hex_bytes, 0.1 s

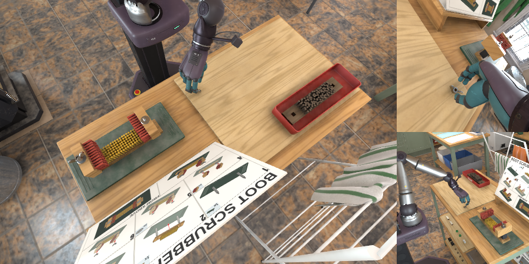R -1 604 385, 0 100 0, -46 0 -89, 30, tips 15 24 125, 24 69 125, 7 69 126, -10 40 66, -21 40 59. Base. Camera 660, 1 95 32, 100 -1 0

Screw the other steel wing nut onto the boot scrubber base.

7F780A862800800800AFD800800800800800800800800800800800800800800800800800800
